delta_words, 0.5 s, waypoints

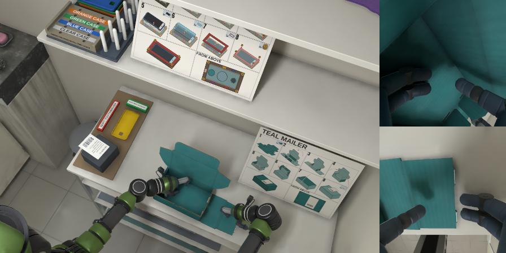R 254 1389 353, -11 99 5, 89 12 -44, 46, tips 0 -32 129, 12 31 131, -12 32 131. L 36 1384 491, 55 81 21, 76 -59 28, 31, tips 0 26 129, 12 -23 130, -12 -23 129. Base. Camera 1407, 4 87 50, 100 -5 0

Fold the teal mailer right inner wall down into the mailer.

R right 2 down 2 away 2 ccw 1 tipright 1 open 1t500498500i500500499m500500499 L right 3 down 10 near 1 tipaway 1 cw 1 tipright 2 open 6t500500500i500494504m500493504 B500500500
